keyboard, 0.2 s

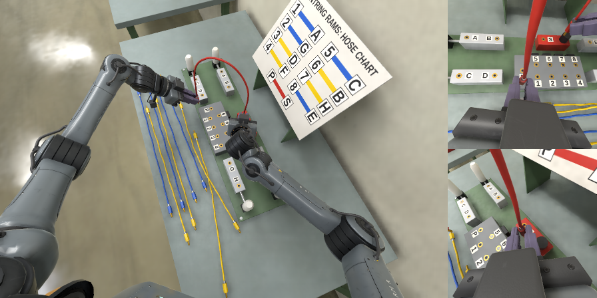R 75 659 387, 13 59 80, 99 0 -16, 14. L -118 657 470, 69 71 15, 18 3 -98, 14. Base. Camera 792, 0 93 36, 100 0 0

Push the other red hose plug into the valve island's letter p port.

R> w1 x13 L> d1 x13
